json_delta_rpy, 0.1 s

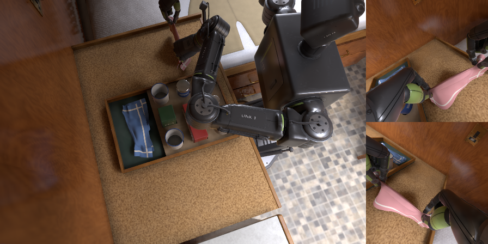R 409 -341 105, -8 16 -98, 96 29 -2, 0, tips 15 38 124, 17 52 125, 7 45 63, -10 43 56, -22 41 51. L 378 -181 106, 2 -22 -98, -99 -14 1, 0, tips 15 -41 126, 17 -53 126, 6 -45 63, -10 -43 56, -22 -42 50. Base. Camera 428 395 969, -3 -32 -95, -100 9 0

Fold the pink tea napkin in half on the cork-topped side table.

{}
